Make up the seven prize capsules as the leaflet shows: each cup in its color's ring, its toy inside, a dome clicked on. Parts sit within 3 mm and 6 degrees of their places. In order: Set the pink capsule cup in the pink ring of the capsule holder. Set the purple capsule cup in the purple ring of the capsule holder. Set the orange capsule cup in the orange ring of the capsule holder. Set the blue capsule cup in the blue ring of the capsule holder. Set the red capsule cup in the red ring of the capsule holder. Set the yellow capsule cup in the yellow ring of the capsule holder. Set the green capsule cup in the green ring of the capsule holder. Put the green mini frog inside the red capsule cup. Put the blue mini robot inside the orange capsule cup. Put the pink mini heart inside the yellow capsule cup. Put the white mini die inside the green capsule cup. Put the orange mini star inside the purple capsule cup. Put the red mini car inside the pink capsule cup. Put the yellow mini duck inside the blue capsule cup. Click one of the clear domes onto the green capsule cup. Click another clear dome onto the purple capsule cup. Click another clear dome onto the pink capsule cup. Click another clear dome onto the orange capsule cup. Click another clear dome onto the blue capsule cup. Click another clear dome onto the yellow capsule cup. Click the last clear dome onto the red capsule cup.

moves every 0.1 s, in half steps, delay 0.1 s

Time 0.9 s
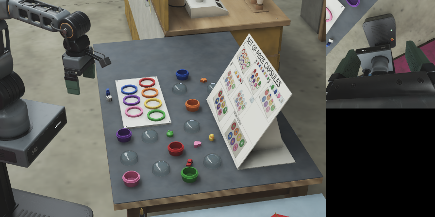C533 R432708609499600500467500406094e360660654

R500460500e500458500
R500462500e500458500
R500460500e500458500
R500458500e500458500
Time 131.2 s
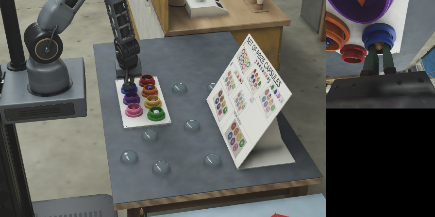C533 R461764703494593537401500485013e442635676

R500498500500500500504
hold
hold
hold
R500498500
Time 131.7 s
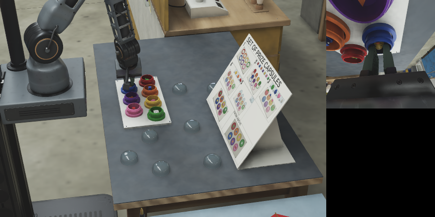C533 R461764703494593537401500485017e442635676

R500486500
R499470498500500500527
R497450499
R500440500
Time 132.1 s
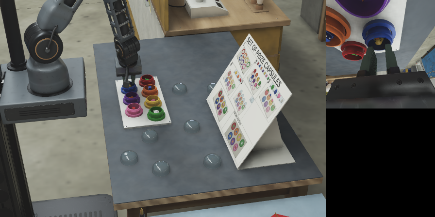C533 R461759703494593537401500485030e437631674

R500452500
R499470498
R500486500
hold
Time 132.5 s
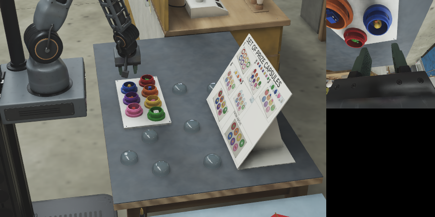C533 R461750703495593537401500485044e430626671

hold
R500500500
R501498497500500500531
R502488490
